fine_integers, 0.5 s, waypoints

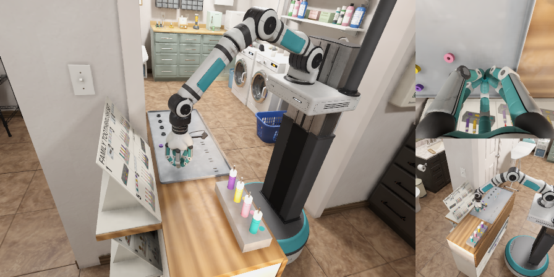R 687 131 41, 0 0 -100, 85 52 0, 14, tips 0 -15 146, 14 -4 147, 9 12 147, -9 12 146, -15 -5 147. Base. Camera 902 851 632, -35 -77 -53, -93 37 9
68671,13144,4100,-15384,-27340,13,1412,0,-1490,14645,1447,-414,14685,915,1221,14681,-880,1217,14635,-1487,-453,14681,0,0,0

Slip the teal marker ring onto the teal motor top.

62995,30427,11165,-15377,-27322,40,0,0,-1062,14439,804,-249,14380,534,695,14376,-512,757,14368,-837,-270,14373,-23,-17,-1
